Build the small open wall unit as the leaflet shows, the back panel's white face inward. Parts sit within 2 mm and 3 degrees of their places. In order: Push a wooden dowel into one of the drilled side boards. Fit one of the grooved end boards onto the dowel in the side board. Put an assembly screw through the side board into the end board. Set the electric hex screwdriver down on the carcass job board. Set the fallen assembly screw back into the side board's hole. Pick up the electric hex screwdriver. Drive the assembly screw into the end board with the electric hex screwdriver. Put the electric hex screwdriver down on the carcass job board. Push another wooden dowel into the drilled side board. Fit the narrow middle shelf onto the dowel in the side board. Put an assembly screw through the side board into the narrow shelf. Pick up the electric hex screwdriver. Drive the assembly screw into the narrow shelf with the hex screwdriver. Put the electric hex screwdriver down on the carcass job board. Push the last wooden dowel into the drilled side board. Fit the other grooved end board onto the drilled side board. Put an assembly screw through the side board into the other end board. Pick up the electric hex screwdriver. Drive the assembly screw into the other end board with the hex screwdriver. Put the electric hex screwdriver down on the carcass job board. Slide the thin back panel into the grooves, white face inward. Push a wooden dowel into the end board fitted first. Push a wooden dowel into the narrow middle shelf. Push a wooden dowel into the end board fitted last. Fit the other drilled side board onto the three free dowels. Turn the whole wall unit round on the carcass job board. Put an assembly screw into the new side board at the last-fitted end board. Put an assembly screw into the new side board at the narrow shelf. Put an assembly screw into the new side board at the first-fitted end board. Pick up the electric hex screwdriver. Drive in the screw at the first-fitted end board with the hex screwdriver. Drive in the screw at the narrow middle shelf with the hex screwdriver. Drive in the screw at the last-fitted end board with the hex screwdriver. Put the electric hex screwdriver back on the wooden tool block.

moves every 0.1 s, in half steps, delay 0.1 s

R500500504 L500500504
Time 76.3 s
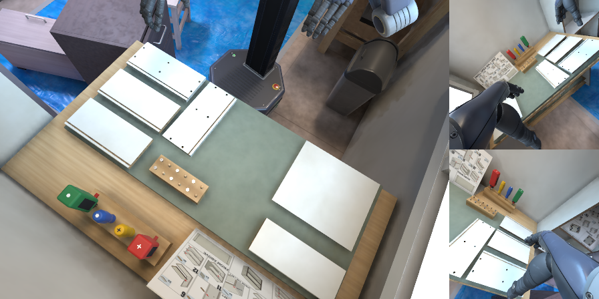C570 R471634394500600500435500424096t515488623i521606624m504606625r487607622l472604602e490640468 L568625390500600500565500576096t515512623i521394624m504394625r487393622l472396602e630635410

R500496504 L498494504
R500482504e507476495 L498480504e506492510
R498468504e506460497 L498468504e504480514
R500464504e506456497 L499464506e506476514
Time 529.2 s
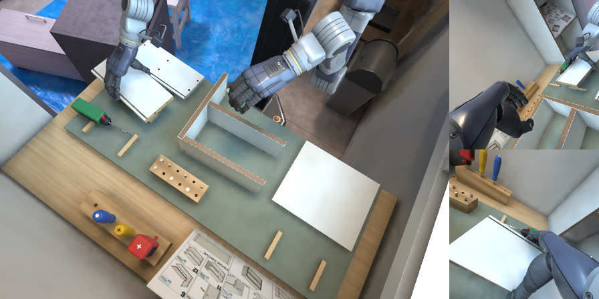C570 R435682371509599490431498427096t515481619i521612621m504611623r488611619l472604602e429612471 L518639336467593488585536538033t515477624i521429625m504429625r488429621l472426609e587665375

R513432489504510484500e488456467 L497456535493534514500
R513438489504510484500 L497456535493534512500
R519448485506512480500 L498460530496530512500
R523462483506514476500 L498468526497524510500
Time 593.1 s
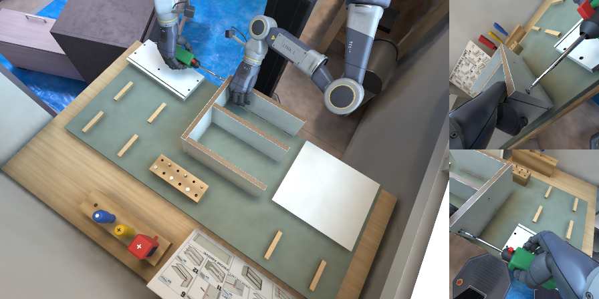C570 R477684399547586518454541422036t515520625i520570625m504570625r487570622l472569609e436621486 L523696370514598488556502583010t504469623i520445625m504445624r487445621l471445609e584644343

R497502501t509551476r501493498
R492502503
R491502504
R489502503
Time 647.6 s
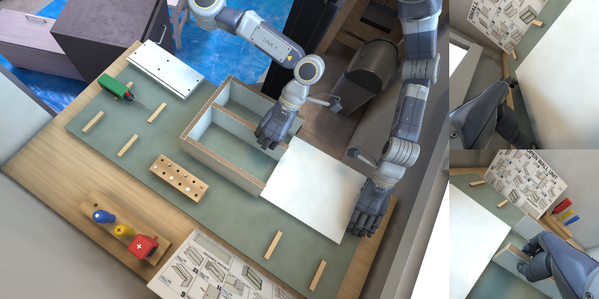C570 R546679323500600500447500415010t515535624i520560625m504560625r487560622l472560609e494624393 L619704277522597487549501587096t514537606i521370607m504369609r487369605l469375583e656653376

Lt500500501
R500496504
hold
Lt500499499
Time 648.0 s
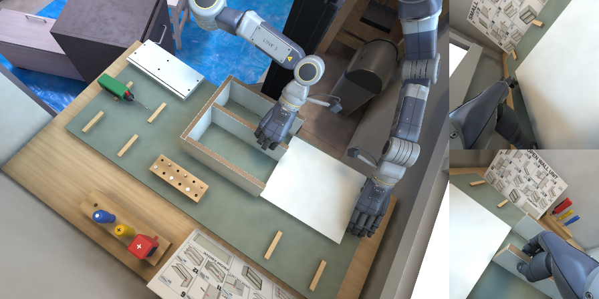C570 R546680323500600500447500415010t515535624i520560625m504560625r487560622l472560609e495624392 L619704277522597487549501587096t514537607i521370607m504369609r487369605l469375583e656653376

Lt499499499
hold
R498494504 Lt501500500
hold
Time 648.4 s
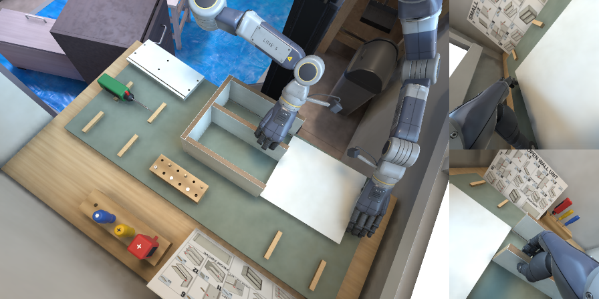C570 R546680323500600500447500415010t515535624i520560625m504560625r487560622l472560609e495624392 L619704277522597487549501587096t514536606i521370607m504369609r487369605l469375583e656653376

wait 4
L497498505
hold
L497498505
L496498507
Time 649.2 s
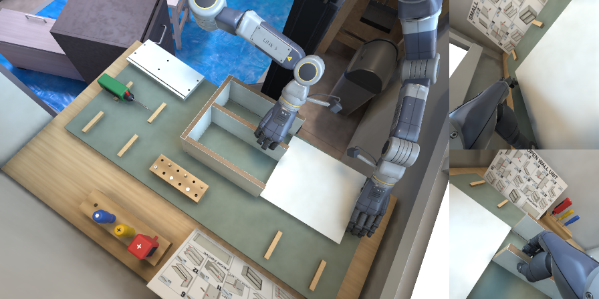C570 R546679323500600500447500415010t515535624i520560625m504560625r487560622l472560609e494624392 L618704277522597487549501587096t514536606i521370607m504369609r487369605l469375583e656653376

hold
Lt502500500
Rt503530486i501483493r501493497
Lt502501500i501500501
hold
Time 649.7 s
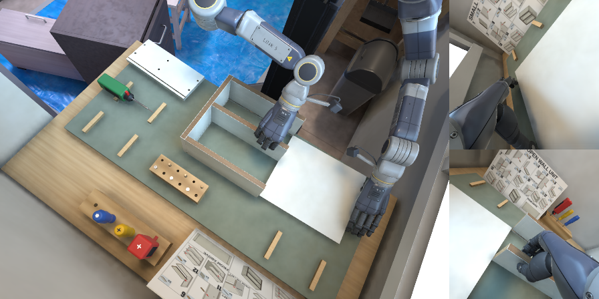C570 R546679323500600500447500415010t515535624i522560625m504560625r487560622l472560609e494624393 L618704278522597487549501587096t515536606i520370607m504369609r487369605l469375583e656654376

Rt502531486i498485494r500494498
Lt501500500
Lt499500500
Li502500500
Lt500500499
Lt502500499i502501499
R497496501 Lt501500500
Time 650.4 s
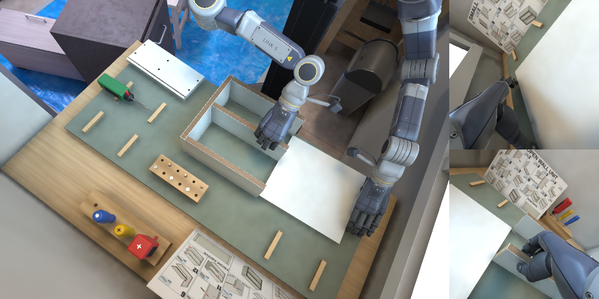C570 R546679323500600500447500415011t515535624i521560625m504560625r487560622l472559609e494624393 L618704278522597487549501587096t514537606i521370607m504369609r487369605l469375583e656654376

hold
R497494501
hold
hold
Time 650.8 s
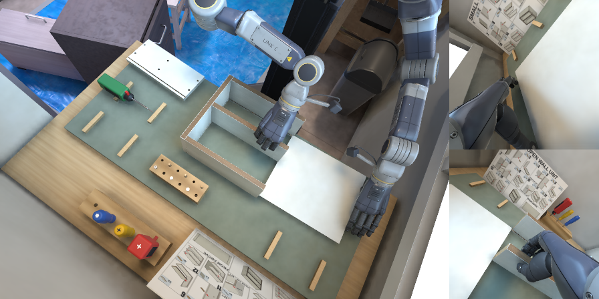C570 R546679322500600500447500415011t515535624i521560625m504560625r487560622l472559609e495624392 L618704278522597487549501587096t515537606i522371606m504369609r487369605l469375583e656654376

Lt501499500i500500501
hold
Li500500501
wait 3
L496498503500502500500
L495498502
hold
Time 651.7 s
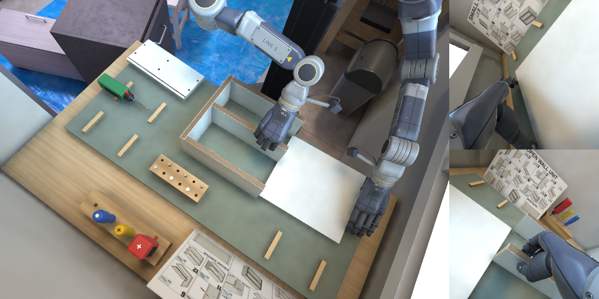C570 R546679322500600500447500415011t515535624i521560625m504560625r487560622l472559609e494624392 L618704278522597486550501587096t515536606i521370607m504369609r487369605l469375583e656653376

L496500503
L494500503498502499500
Lt500501500
L496498503500502500500
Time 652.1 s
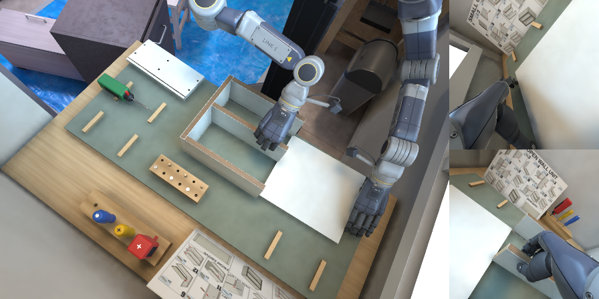C570 R546679322500600500447500415011t515535624i521560625m504560625r487560622l472559609e494624392 L617704277522596486551501586096t515536606i521370607m504369609r487369605l469375583e656653376

hold
L498500504
hold
hold
Lt501499500
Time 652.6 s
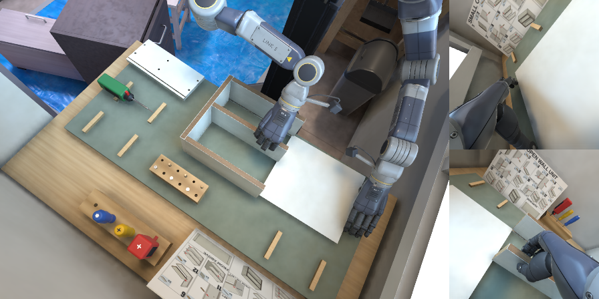C570 R546679322500600500447500415011t515535624i521560625m504560625r487560622l472559609e494624392 L617704277522597486551501586096t515536606i521370607m504369609r487369605l469375583e656653375

hold
Li502499500
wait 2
Rt502530486r501493497 L494500503500500500500t500500501
L488500505i502501500
L483500507501500503500
L482500509t501500500
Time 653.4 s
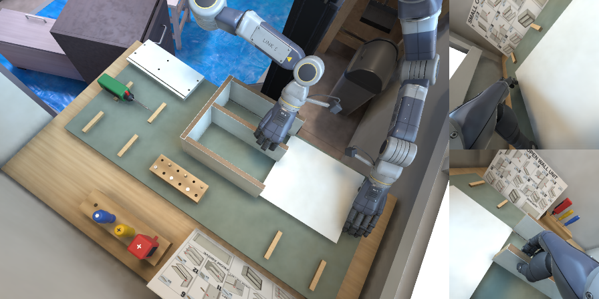C570 R546679322500600500447500415011t515535624i521560625m504560625r487559622l472559609e494624392 L615704277521597486551501586096t514536606i521370607m504369609r487369605l469375583e655654375

L481500510502502501500t502500500
L481500510502502501500i500501500
L483500511501500503500
L482500513501500503500
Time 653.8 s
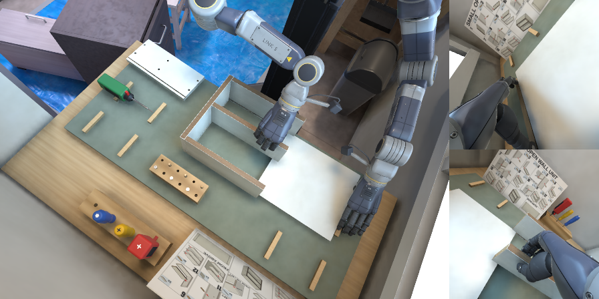C570 R546679322500600500447500415011t515535624i521560625m504560625r487559622l472559609e494624392 L612704279520597487551501586096t514536606i522370607m504369609r487369605l469375583e654654375

L479502514501502503500t502500500
L473504517503502504500e498500499
R499498502 L468506522503500504500t503500500i501500501e496502500
L466506525503500504500t504500500
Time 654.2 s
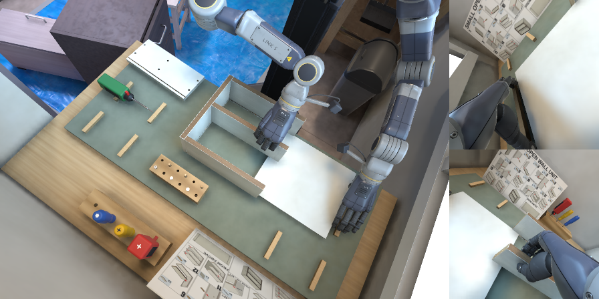C570 R546679322500600500447500415011t515535624i521560625m504560625r487559622l472559609e494623392 L607705281518598488552501585096t513536606i520370606m504369609r487369605l469375583e653655375

L464506526504500505500t506500500
L463506528504500505500i504501501
L465504527503500504500t507500501i504501502
L470498523500500504500t503500501i501501501
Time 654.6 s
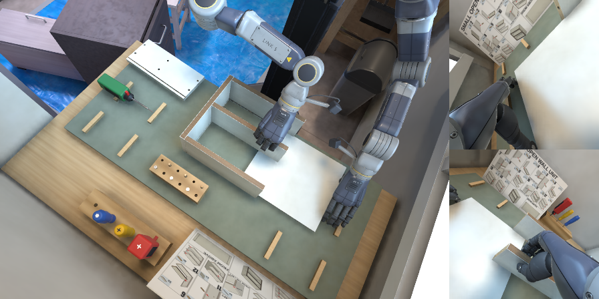C570 R546680322500600500447500415011t515535624i521560625m504560625r487559622l472559609e495624392 L599706286514599491552500585096t517537606i522370607m504369609r487369605l469375583e650658377

L473498522500500504500t501500500
L477498517503500504500i499500500
L487500511t499500500i499499499
Lt499499500
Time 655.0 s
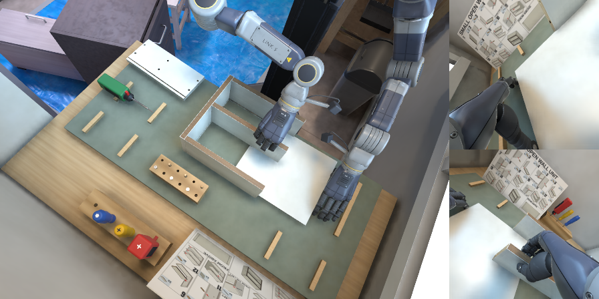C570 R546680322500600500447500415011t515535624i521560625m504560625r487559622l472559609e495624392 L594706290511599493552501585096t518537606i522371608m504369609r487369605l469375583e648659378

Lt498499500
hold
Lt499500500
hold
Lt499501500
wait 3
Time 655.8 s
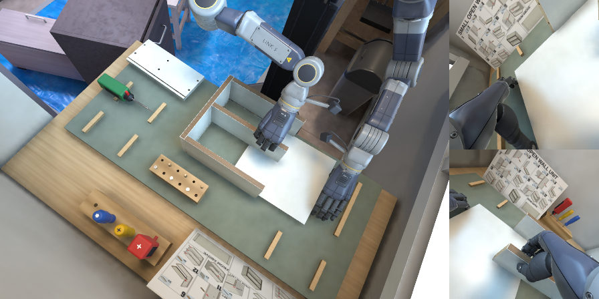C570 R546680322500600500447500415011t515535624i521560625m504560625r487559622l472559609e495624392 L593706290511599493552500585096t515537606i521370607m504369609r487369605l469375583e648659378

L495498506
L489498508
L484498509501500503500
L483498511
L482498513501500503500
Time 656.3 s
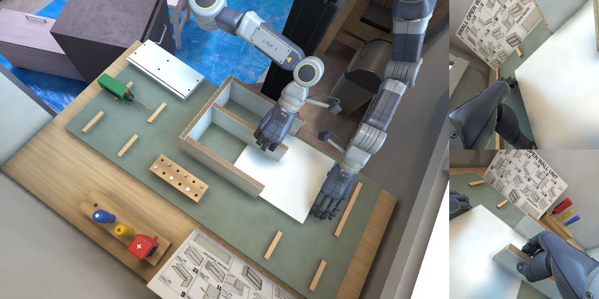C570 R546680322500600500447500415011t515535624i521560625m504560625r487559622l472559609e495624392 L591706291510599493552501585096t514537606i521370607m504369609r487369605l469375583e646660379

L482500513t501500500
L484500514501500503500
L484498514
L485496512502500501500
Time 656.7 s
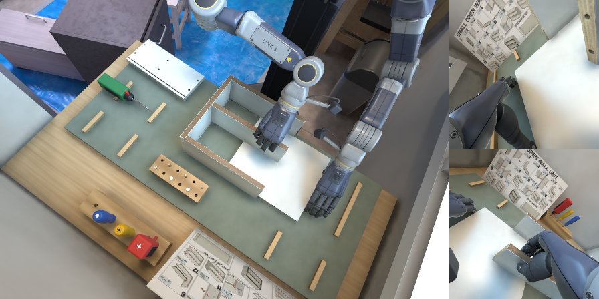C570 R546680322500600500447500415011t515535624i521560625m504560625r487559622l472559609e495624392 L588706293508599494552501585096t515537606i521370607m504369609r487369605l469375583e645661379

L485494512502500501500e505496491
L485494512501500503500
L484494514501500503500
L483496516501500503500
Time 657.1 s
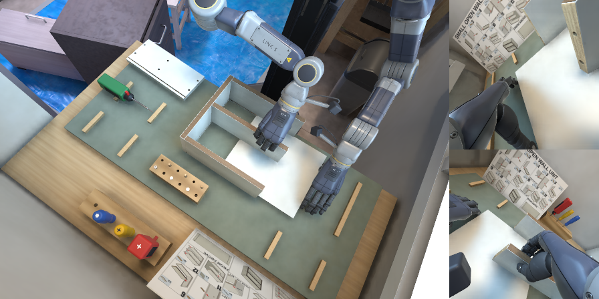C570 R546680322500600500447500415011t515535624i521560625m504560625r487559622l472559609e495624392 L584705294507600495552501585096t515537606i521370607m504369609r487369605l469375583e645661379

L484498514501500503500
L483500516504500502500
L479500518503500504500t502499499
L474502520
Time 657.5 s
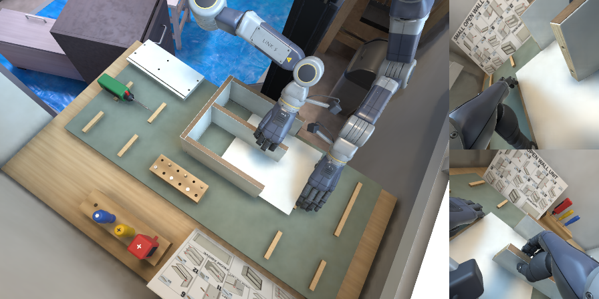C570 R546680322500600500447500415011t515535624i521560625m504560625r487559622l472559609e495624392 L580705297505600497552500585096t514537606i521370607m504369609r487369605l469375583e643662379

L472502524503500504500t502499500
L469504524m503500499
L467506523503504504500t502501500m505501500
L473506522m508502501
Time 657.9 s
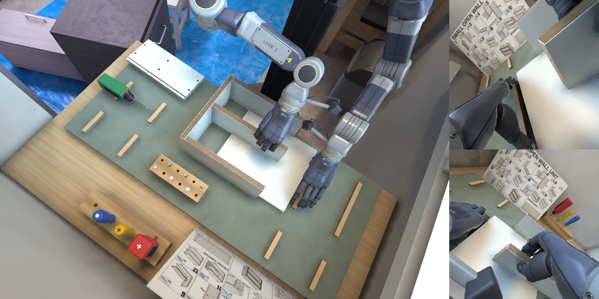C570 R546680322500600500447500415011t515535624i521560625m504560625r487559622l472559609e495624392 L576705300503600498550500587096t515535606i521370607m495369607r484369604l469375583e640664382

Lm512502502r503501500
Lt501500500m514503502r503501500
Rt502529487i500484493m501491496l500497499 Lm515503502
Lm517504503
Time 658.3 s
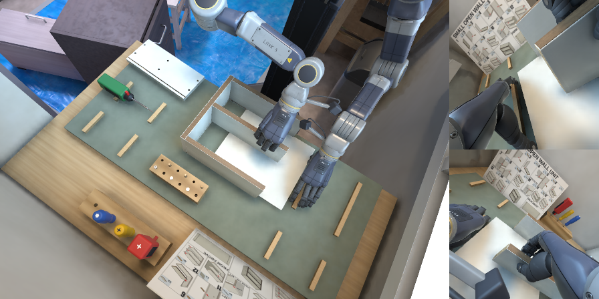C570 R546680322500600500447500415011t515534624i522560625m504560625r487559622l472559609e495624392 L576705300502600498548501588096t515537605i521370607m493368606r482369604l469375583e639664382

Lt501499501m518504503
Ri498486494m500491496 Lm519505503
Lm520506503
Lm521506503
L480502517m522507504r503500500
L483502516t500498502m522507504
Rt502530487i499485494l501497499 L486502513m523508504r503500500
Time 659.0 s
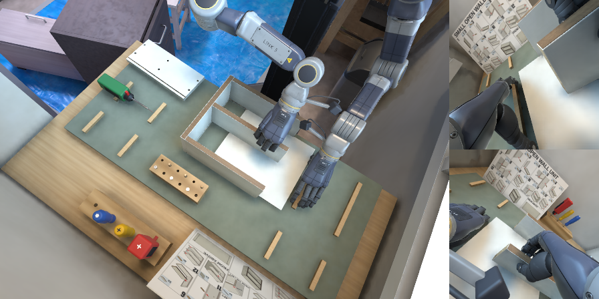C570 R546680322500600500447500415011t515534624i521560625m504560625r487559622l472559609e494624393 L576705300502600498547501588096t516537606i521370607m497369607r484369604l469375583e639664382

L490502511m523508503r503500500
R500494504 L493500510t500500501m523508503
R500498504 L493498510t500501499m523509503
L493494510501512498500m522509503
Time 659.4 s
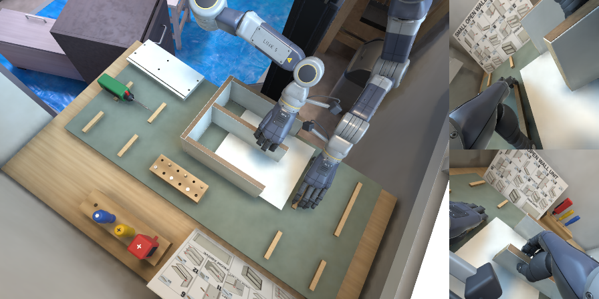C570 R546680322500600500447500415011t515534624i521560625m504560625r487559622l472558609e495624393 L578705298502600498548501588096t515536607i522370607m504369608r487369604l469375583e640663382

R500496504 L492492511
L491492513
L488492514498512499500m516509501
R499496506 L488492514498512499500
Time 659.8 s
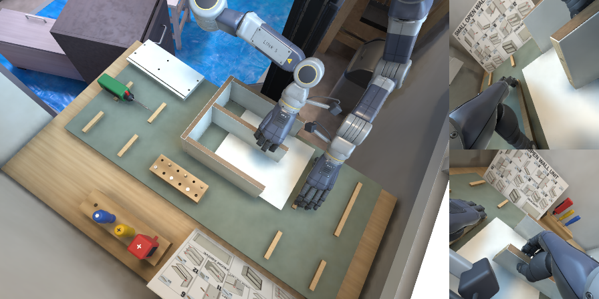C570 R546680322500600500447501415011t515534624i521560625m504560625r487559621l472558609e495624392 L579704298503600499548500588096t516536606i522370607m509369609r487369604l469375583e641663381

Lm514509500
hold
Lm513508500
Rt501523491i500488496m500493497r501495498l501498500
Rt500508498i500496499m500498499r500498499l500499500 Lm512507500
Rt500499500i500501500m500501500r500501500l500501500
Rt500498500i499502500m500502500r500502500l500502500 Lm511507501
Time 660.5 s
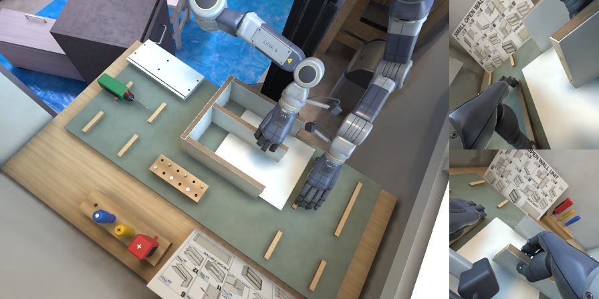C570 R546680322500600500447500415013t515533625i521560625m503560625r486560622l472559609e495624392 L579704298504600499548499587096t516536606i522370607m509370608r487369604l469375583e641663380

Rt500497500i500503500m500503500r500503500l500503500
Rt500497500i500504500m500504500r500504500l500504500 Lm510506501
Rt500491500i500510500m500509500r500510500l500509500 Lm509506501
Ri500507500l500510500
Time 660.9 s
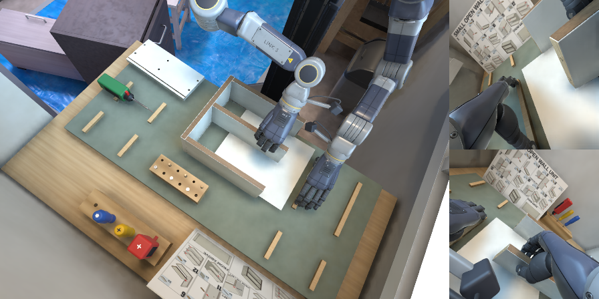C570 R546680322500600500447500415024t514528625i521566625m503566625r487566622l472565609e495624392 L579704298504600499549499587096t516536606i522370607m508370608r487369604l469375583e641663380

Rm501505500r501506500l500509500 Lm508506501
hold
L487494511m507505502
hold
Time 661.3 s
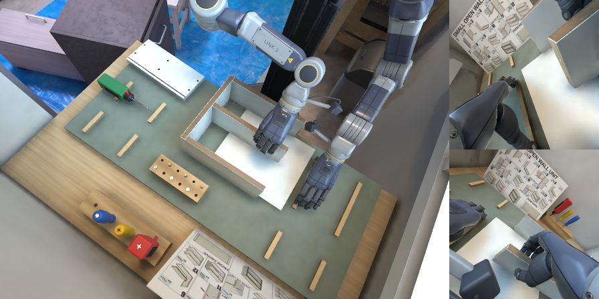C570 R546680322500600500447500415034t514522625i521570625m504571625r488571622l472573609e495624392 L579704298504600499549499587096t516536606i521370607m506370608r487369604l469375583e641663380

Rl501500500 Lm507505502
Rt501500500
Lm507504501
R498496504
R498486504
R497472505 Lm507504500
R489454512e495476493
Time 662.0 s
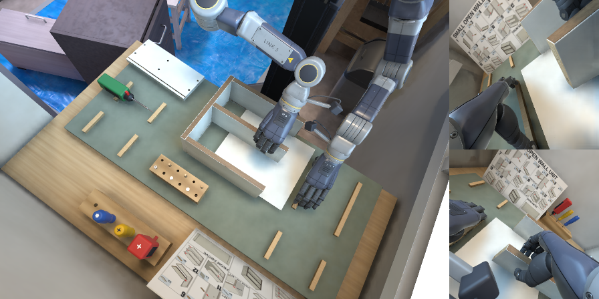C570 R546678322500600500447500415034t515522625i521570625m504571625r488571622l473573609e495623392 L579704299504600499550499587096t516536606i521370607m505370609r487369604l469375583e641663380

R479444518e483472498 Lm507503500
R465448527e471478507 Lm498498500
R459458530 Lm495497500
R462470525 Lm495497499
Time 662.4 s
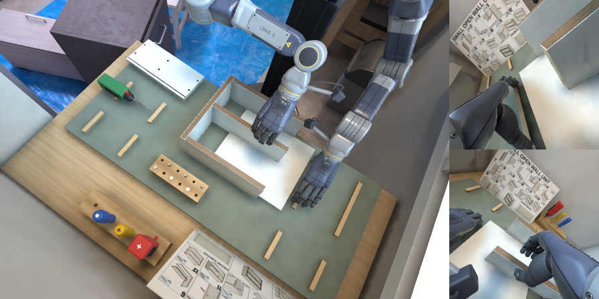C570 R540667326500600500447500415034t515522625i521570625m504571625r488571622l473573609e487618395 L577703300503600498552500585096t516536606i522370607m509372609r487369604l469375583e642662380

R474484520
R486494513
Lm499500500
Lm499500500
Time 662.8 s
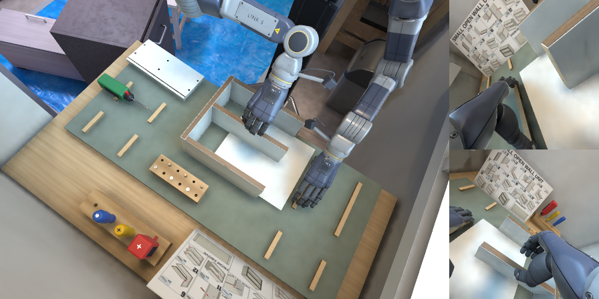C570 R536663329500600500447500415034t515522625i521570625m504571625r488571622l473573609e483618397 L578703299503600498552500585096t516536606i521370607m505370608r487369604l469375583e642662380

hold
R498500504i500501500
Rt515506500i501511501m500505502r500501500
Rt539525493i502535497m499523504r499512502l498504500
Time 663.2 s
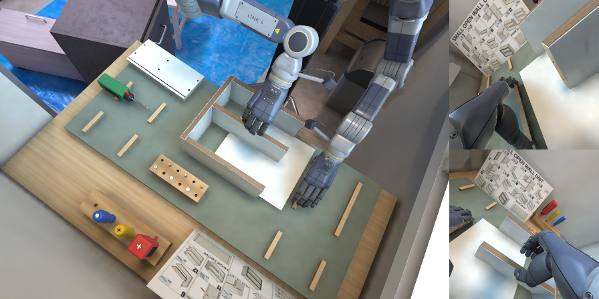C570 R536664329500600500447500415035t519523625i521574626m504572625r488572622l473573609e483618397 L578703299503600498552500585096t516536606i521370607m504370608r487369604l469375583e642662380

Rt549545478i504553486m500556496r498533501l494519497
Rt535558462i505556473m500569479r496558486l490534489
Rt501559456i503534479m501552474r496555476l491536482
Rt487539470r498531481l494528481
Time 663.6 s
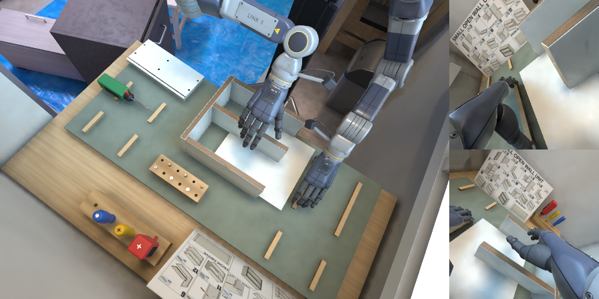C570 R536664329500600500447500415041t571585588i526637603m504644611r483629611l463607599e483618397 L578703299503600498552500585096t516536606i521370607m504370608r487369604l469375583e642662380

Rt490515488i500505494m500504496l498510493
Rt500498502i497493507m500491508r500504497l499503498
Rt498485510i491464524m499458521r500484510l501491507
Rt488472513i491429528m500413504r503432515l505460514
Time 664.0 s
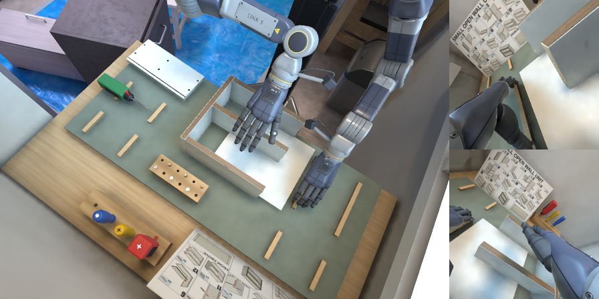C570 R536664329500600500447500415021t560596581i522629611m504634617r483637605l461616592e483618397 L578703299503600498552500585096t516536606i521370607m504370608r487369604l469375583e642662380

Rt475461507i496421514m502410466r507405482l513428495
Rt469459495i499449501m503444450r506428454l514435467
Rt477470494m502483465r504470455l504465458
Rt486483496i499495499r501495480
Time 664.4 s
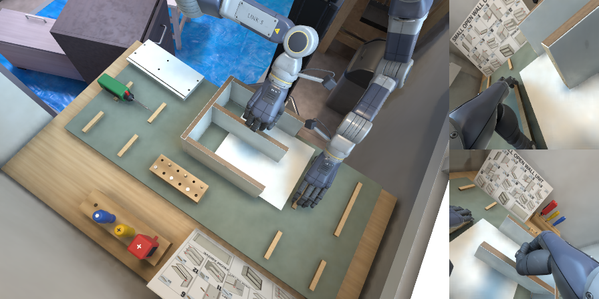C570 R536664329500600500447500415000t528550583i517553626m506544578r490541575l475539570e483618397 L578703299503600498552500585096t516536606i521370607m504370608r487369604l469375583e642662380

Rt496495498i500496499m500499497r500499493l503500493
R496500503t497498498i501496499r500500496l501500497
R486498509500504496500t498499498i501496499m500500499l501500498
R473498517500510491500
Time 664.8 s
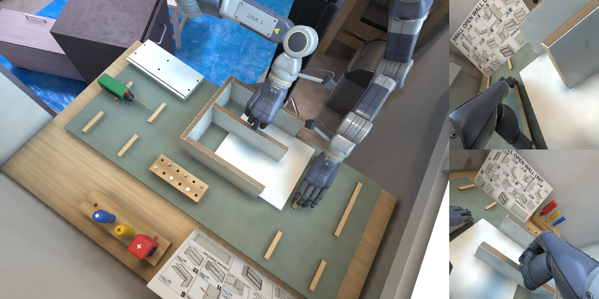C570 R535663329500600500447500416000t522545581i517550625m506543575r490540567l477539561e483618397 L578703299503600498552500585096t516536606i521370607m504370608r487369604l469375583e642662380

R456498529499516484500e470510532
R437498537500522479500e456514549
R426498542501524476500e454522562
R422498545502526474500e456526570
